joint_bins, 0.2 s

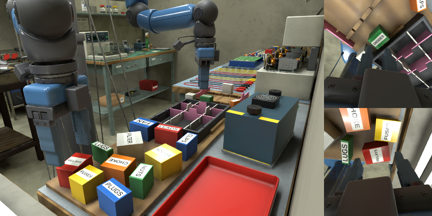R joints 26 -6 99 0 -93 -40, 366 -355 82, 0 0 -100, 24 -97 0, 64. L joints -13 -2 97 0 -95 44, 416 138 93, 0 0 -100, 51 -86 0, 22. Torso joints 845. Base. Camera 699 -567 281, -51 79 -34, 85 53 -3

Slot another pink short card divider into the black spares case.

128 128 128 128 128 128 174 145 118 137 129 129 162 60 128 128 128 128
